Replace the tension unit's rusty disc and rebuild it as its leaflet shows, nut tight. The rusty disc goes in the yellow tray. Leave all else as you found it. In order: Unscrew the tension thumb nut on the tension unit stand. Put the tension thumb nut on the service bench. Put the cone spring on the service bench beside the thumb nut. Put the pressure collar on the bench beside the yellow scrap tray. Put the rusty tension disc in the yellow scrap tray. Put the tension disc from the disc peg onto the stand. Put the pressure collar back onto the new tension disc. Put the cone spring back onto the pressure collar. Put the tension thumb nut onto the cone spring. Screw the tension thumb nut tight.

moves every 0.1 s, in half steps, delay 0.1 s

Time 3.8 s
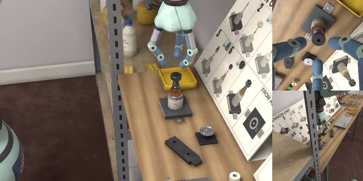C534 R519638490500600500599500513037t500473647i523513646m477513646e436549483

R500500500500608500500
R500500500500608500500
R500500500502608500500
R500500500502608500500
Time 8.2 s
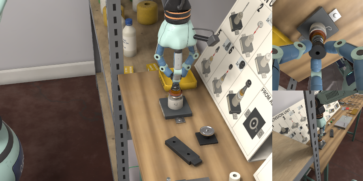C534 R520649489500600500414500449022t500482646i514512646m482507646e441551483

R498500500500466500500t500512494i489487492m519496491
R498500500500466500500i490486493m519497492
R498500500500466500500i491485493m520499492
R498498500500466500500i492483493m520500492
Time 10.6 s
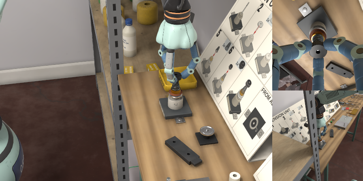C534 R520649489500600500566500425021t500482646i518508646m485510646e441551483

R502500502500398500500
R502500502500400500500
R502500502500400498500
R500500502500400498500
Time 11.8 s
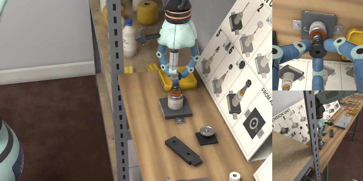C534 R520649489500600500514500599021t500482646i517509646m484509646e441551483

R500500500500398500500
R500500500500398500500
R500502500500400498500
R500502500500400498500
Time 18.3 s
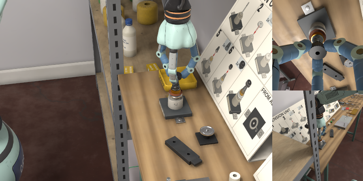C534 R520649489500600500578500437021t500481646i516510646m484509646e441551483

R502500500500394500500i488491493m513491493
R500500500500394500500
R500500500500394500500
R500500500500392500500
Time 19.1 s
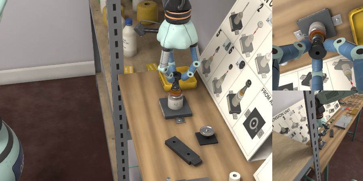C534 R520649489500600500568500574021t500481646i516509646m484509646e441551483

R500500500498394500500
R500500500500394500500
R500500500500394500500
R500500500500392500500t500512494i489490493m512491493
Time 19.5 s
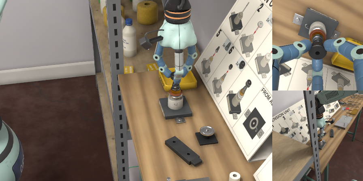C534 R520649489500600500484500599021t500481646i516509646m484509646e441551483

R500500500500394500500
R500500500500392498500
R500500500500392498500
R500500500500400500500
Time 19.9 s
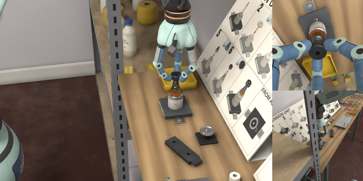C534 R520649489500600500418500557021t500481646i516509646m484509646e441551483

R502500500500436500500
hold
hold
Rt500510496i491492495m510492495
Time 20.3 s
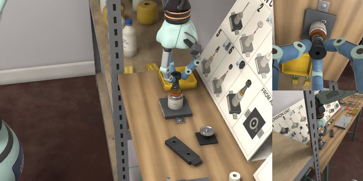C534 R520649489500600500401500512021t500481646i517509646m484509646e441551483

Rt500507497i495495497m505495497
R500500500500502500500t500502499i498498499m502498499
R500500500500508500500t500499500i501500500m499500500
R500500500500524500500t500497500i502501500m498501500
R500500500500546500500t500497500i503502500m497501500
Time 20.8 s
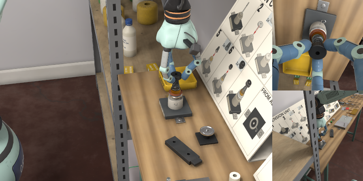C534 R520649489500600500401500515024t500480646i518509646m483510646e441551483

R500500500500574500500
R500500500500596500500i501501500
R500500500500606502500t500499500i501501500m499501500
R500500500500608502500t500499500m499501500
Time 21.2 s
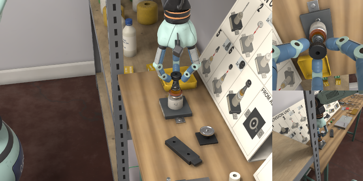C534 R520649489500600500421500562029t500477646i520511646m480511646e440551483

R502500500500608500500
R500500500500608500500t500499500m499501500
R500500500500608500500
R500500500500606500500
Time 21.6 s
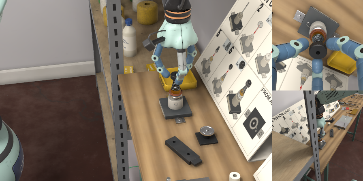C534 R520649489500600500491500600031t500476646i521512646m479511646e441551483

R500500500502606500500
R500500500502608500500
R500500500500608502500
R500500500500606502500
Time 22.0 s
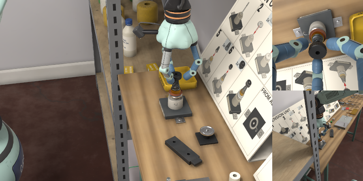C534 R520649489500600500566500575032t500476646i521512646m479512646e441551483

R500500500500608500500
R500498500500608500500
R500498500502606500500
R500500500502608500500
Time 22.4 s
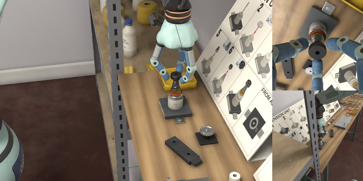C534 R520649489500600500599500514032t500476646i521512646m479512646e441551483

R500500500500610500500
R500500500500606500500
R500500500500608500500
R500500500500608500500
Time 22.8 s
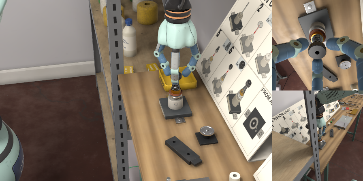C534 R520649489500600500572500430032t500476646i521512646m479512646e441551483

R500500500500608500500
R500500500502606500500
R500500500502606500500
R500500500500606500500
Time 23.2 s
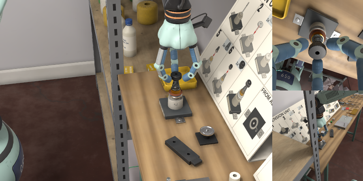C534 R520649489500600500498500400032t500476646i521512646m479512646e441551483

R500500500500608500500
R500500500500606500500
R500500500500610500500
R500500500500600500500
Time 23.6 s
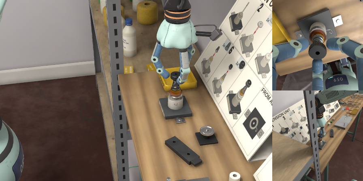C534 R520649489500600500426500433032t500476646i521512646m479512646e441551483

R500500500500562500500
hold
hold
R500500500500500500500
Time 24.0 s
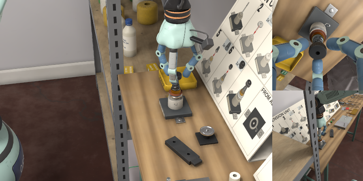C534 R520649489501600500403500474032t500476646i521512646m479512646e441551483

hold
Rt500504500i497498500m504498500
R500500500500498500500
R500500500500494500500t500504500m504498500
R500500500500492500500t500504500i497498500m504498500
R500500500500488500500t500504500i497498500m500501500
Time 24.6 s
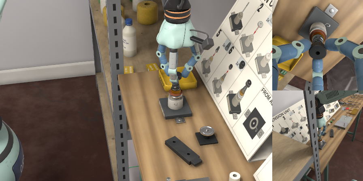C534 R520649489501600500404500473026t500480646i518510646m482510647e441551483

R500500500500472500500t500499500i499500500
R500500500500452500500t500504498i495498498m506496497
R500500500500426500500t500507496i491494495m512493494
R500500500500404500500t500509496
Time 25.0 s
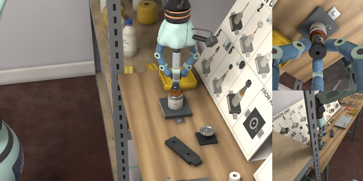C534 R520649489501600500409500457025t500480647i517510647m481511647e441551483

R500500500500394500500i491493495m512494494
R500498500500394500500t500510496i490493495m513493494
R500498500500394500500t500511495i488492493m514493493
R500498500500392500500i488491493m515492493
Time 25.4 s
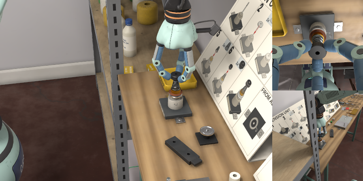C534 R520649489500600500459500409022t500481646i516510646m483509646e441551483

R500498500500392498500
R500498500500394498500
R500498500500394500500
R500500500500394500500
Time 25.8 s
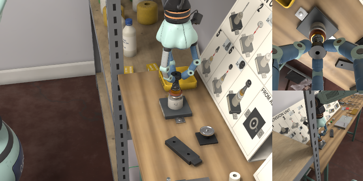C534 R520649489500600500547500412021t500481646i516509646m484509646e440551483

R500500500500394500500
R500498500498394500500
R500500500498394500500
R500500500500394500500
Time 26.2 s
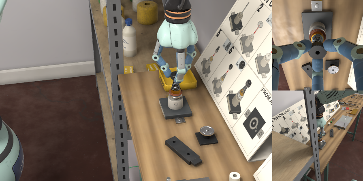C534 R520649489500600500596500473021t500481646i517509646m484509646e441551483

R500500500500394500500
R500500500500394500500
R500500500500394500500
R500500500500394500500
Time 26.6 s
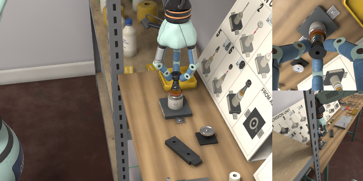C534 R520649489500600500586500550021t500481646i517509646m484509646e441551483

R500500500500392500500
R500500500500392500500i487492493m513491493
R500500500500392498500
R500500500500392498500
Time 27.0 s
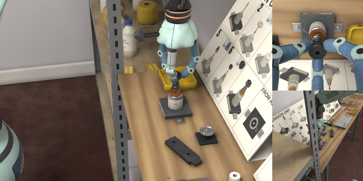C534 R520649489499600500524500597021t500481646i517509646m484509646e441551483

R500500500500394500500
R500500500498394500500
R500500500500392500500
R500500500500394500500
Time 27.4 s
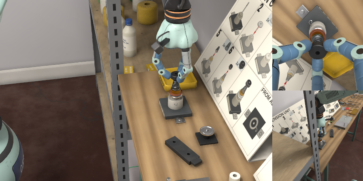C534 R520649489500600500446500584021t500481646i516509646m484509646e441551483

R500500500500392498500
R500500500500400498500
R500500500500440500500
R502500500500478500500
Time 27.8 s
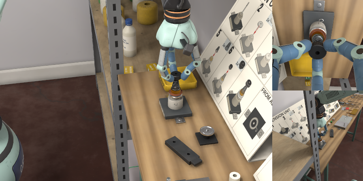C534 R520649489500600500402500522021t500481646i516509646m484509646e440551483

R500500500500496500500t500510496i490493495m511493495
Rt500508497i492494496m509494496
Rt500506498i494495497m507495497
R500500500500502500500t500502499i498498499m503498499
R500500500500508500500t500499500i501501500m499500500
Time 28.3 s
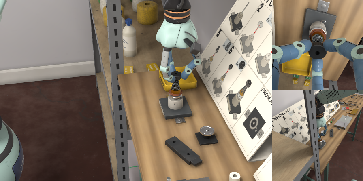C534 R520649489500600500401500512022t500481646i517509646m483509646e440551483

R502500500500526500500t500497500i502502500m497502500
R502500500500546500500i502502500
R500502500500574500500
R500500500500596500500i501501500
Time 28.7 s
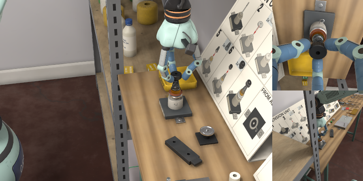C534 R520649489500600500405500531027t500478646i519510646m481511647e441551483

R500500500500604500500t500499500m499501500
R500500500500608502500t500498500i501501500m499501500
R500500500500608502500i501501500m499501500
R500500500500608500500
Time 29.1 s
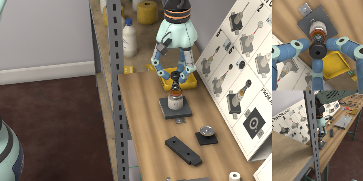C534 R520649489500600500452500588030t500477646i520511646m480512647e441551483

R500500500500610500500i501500501
R500500500502606500500
R500500500502606500500
R500500500500606500500
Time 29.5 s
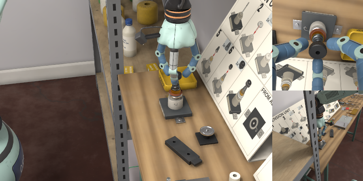C534 R520649489500600500531500595032t500476646i521512647m479512647e441551483

R500500500500606502500
R500500500500606502500
R500500500500606500500
R500500500500606500500
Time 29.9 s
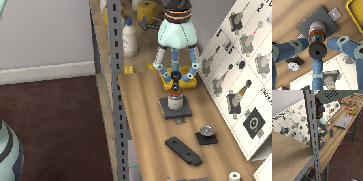C534 R520649489499600500590501543032t500476646i521512647m479512647e441551483

R500500500502608500500
R500500500502606500500
R500500500500606500500
R500500500500608500500
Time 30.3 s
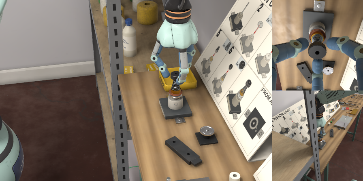C534 R520649489500600500597500474032t500476646i521512647m479512647e441551483

R500500500500608500500
R500500500500608500500
R500500500500606500500
R500500500500606500500
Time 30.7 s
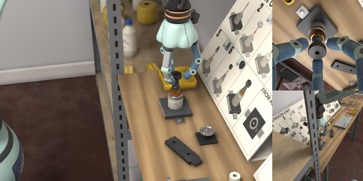C534 R520649489500600500538500407032t500476646i521512647m479512647e441551483

R500500500500608500500
R500500500502608500500
R500500500502608500500
R500500500500606500500
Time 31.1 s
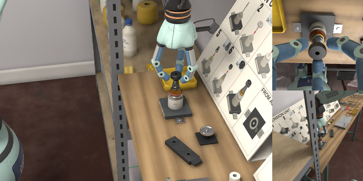C534 R520649489500600500459500409032t500476646i521512647m479512647e441551483

R500500502500606500500
R500500502500598500500
R500500500500562500500
hold
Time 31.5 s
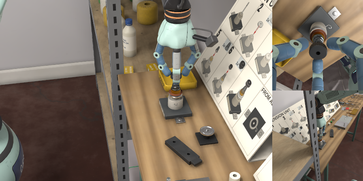C534 R520649489500600500407500464032t500476646i521512647m479512647e441551483

hold
R500500500500500500500
hold
Rt500505500i495497500m504497500
R498498500
Rt500505500i495497500m504497500
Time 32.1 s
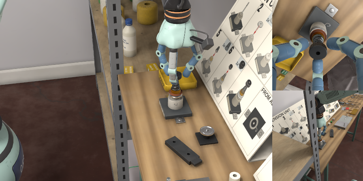C534 R520649489501600500403501474031t500477646i520512647m480512647e441551483

R500500500500498500500t500505500i494497499m505498500
R500500500500494500500t500501500i497499499m502500500
R500500500500492500500t500505498i492496496m507496497
R500500500500488500500t500509495i487492493m513493493
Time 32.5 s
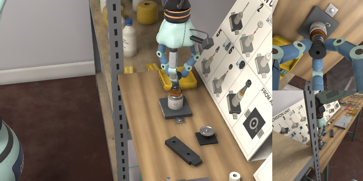C534 R520649489501600500404501473023t500481647i517510648m483510647e440551483

R500500500500472500500t500512494i483490491m516491491
R500500500500452500500i484490491
R500500500500426500500t500507496i489493494m511495494
R500498500500404500500t500507497
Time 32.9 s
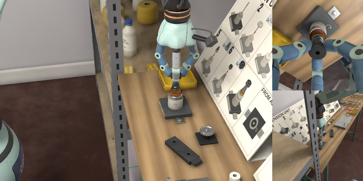C534 R520649489500600500412500452021t500482646i516510647m483509647e440551483

R500498500500396500500t500508496i489492494m512495494
R500500500500394500500t500510496i488491493m513494493
R500498500500394498500t500511495i486490492m515493492
R500498500500392498500
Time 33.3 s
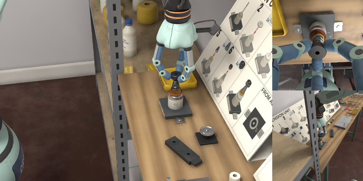C534 R520649489500600500469500405021t500481646i516509647m483509646e441551483

R500498500498394500500
R500498500498394500500
R500500500500392500500
R498498500500392500500
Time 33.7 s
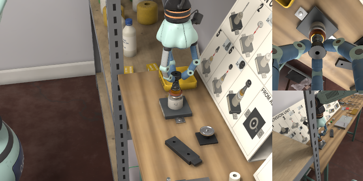C534 R520649489500600500547500412021t500481646i516509647m483509646e441551483

R500498500500392500500
R500500500500392500500
R500500500500394500500
R500498500500396500500
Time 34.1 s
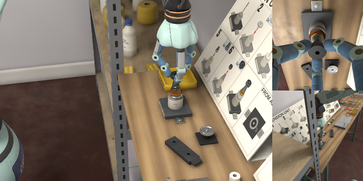C534 R520649489500600500596500474021t500481646i516509647m484509646e441551483

R500498500500392500500
R500500500498392500500
R500500500498394498500
R500498500500394500500
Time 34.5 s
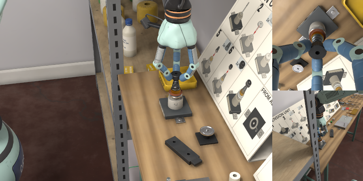C534 R520649489500600500586500551021t500481646i516509647m484509646e441551483

R500500500500394500500
R500500500500392500500
R500498500500392498500
R500500500500394498500
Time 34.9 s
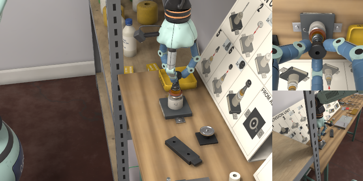C534 R520649489500600500533500594021t500481646i516509647m484509646e441551483

R500500500498392500500
R500500500498392500500
R500500500500394500500
R500500498500394500500
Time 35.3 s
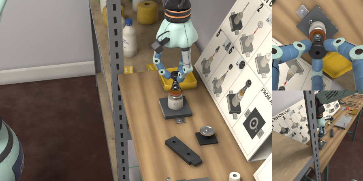C534 R520649489500600500446500584021t500481646i516509647m484509646e441551483

R500500500500396498500
R500500500500400498500
R500500500500438500500
hold
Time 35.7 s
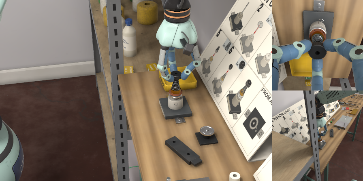C534 R520649489500600500402500522021t500481646i516509647m484509646e440551483

Rt500510496i488491493m513495494
R500500500500500500500t500508497i490492494m510496495
Rt500506498i492494496m508497497
R500500500500502500500t500502499i497498499m503499499
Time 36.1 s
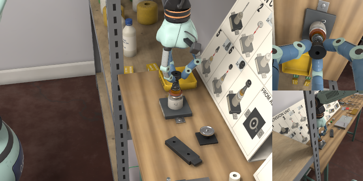C534 R520649489500600500401500512021t500481646i516509647m484509646e441551483

R500500500500508500500t500499500i501501500m499500500
R500500500500526500500t500497500i502502500m497501500
R500500500500546500500t500496500i503502500m497502500
R500500500500574500500
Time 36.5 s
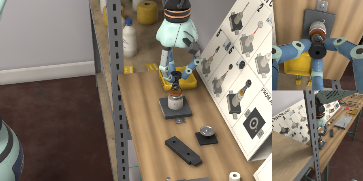C534 R520649489500600500402500521025t500479646i518510647m482510646e440551483

R500500500500596500500t500499500i502502500
R500500500500606500500i502501500m499501500
R500500500502606500500t500499500
R500500500502608500500t500499500
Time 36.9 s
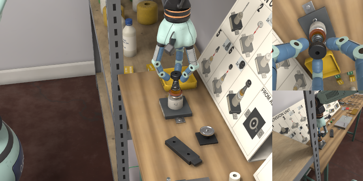C534 R520649489500600499435500576031t500477646i520512647m480511646e440551483

R500500500500606502500
R500500500500608502500
R500500500500606500500m499500500
R500500500500606500500
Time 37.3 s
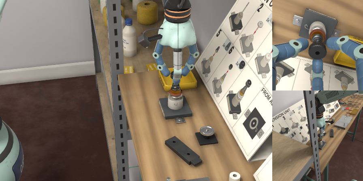C534 R520649489500600500501500600032t500476646i521512647m479512646e441551483

R500500500500608500500
R500500500500610500500
R500500500502608500500
R500500500502606500500
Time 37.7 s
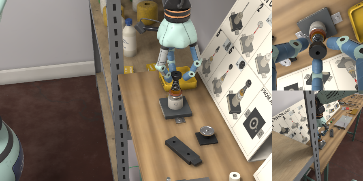C534 R520649489500600500573500568033t500476646i521512647m479512647e441551483

R500500500500608500500
R500500500500606500500
R500500500502608500500
R500500500502608500500
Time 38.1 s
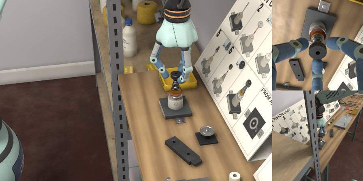C534 R520649489500600500599500484033t500476646i521512647m479512647e440551483

R500500500500606502500
R500500500500608502500
R500500500500606500500
R500500500500608500500
